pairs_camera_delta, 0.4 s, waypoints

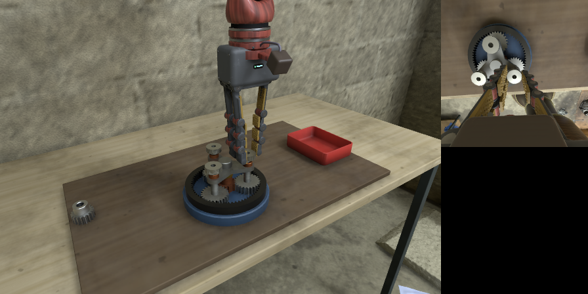R 49 0 525, 3 89 46, 88 -24 41, 27. Base. Camera 367, -3 -89 -46

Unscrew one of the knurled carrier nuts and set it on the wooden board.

position x=+0 y=+0 z=+0 rotation rx=-1.4 ry=-47.6 rz=-25.0 grip=-4 | base forward=+0 left=+0 turn_left=+0.0
